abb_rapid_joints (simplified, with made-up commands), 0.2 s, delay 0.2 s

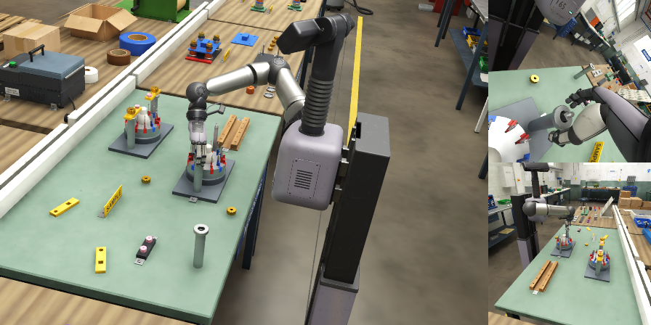R joints 122 63 57 115 -43 -67 -73, 377 -122 143, 0 -1 -100, -34 94 -1, 56, tips 12 5 105, 20 73 106, 5 74 105, -9 34 55. Torso joints 774. Base. Camera 36 1288 1000, 12 -85 -51, -97 -21 11
MoveAbsJ [122.1,63.0,56.7,114.8,-43.4,-66.9,-73.3], v10, fine, tool0;
g_MoveTo 55.9;
Set_thumb [12.5,5.0,104.6];
Set_index [19.9,73.5,105.8];
Set_middle [5.0,73.5,105.0];
Set_ring [-8.6,33.5,55.2];
Set_torso [774.2];
Set_base [0.0,0.0,0.0];

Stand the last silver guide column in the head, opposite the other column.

MoveAbsJ [125.2,61.6,59.5,114.2,-39.7,-70.5,-72.0], v150, fine, tool0;
g_MoveTo 55.6;
Set_thumb [12.2,5.4,104.6];
Set_index [19.9,73.4,105.8];
Set_middle [5.0,73.7,105.1];
Set_ring [-8.6,34.0,54.7];
Set_base [-0.2,-0.2,0.0];
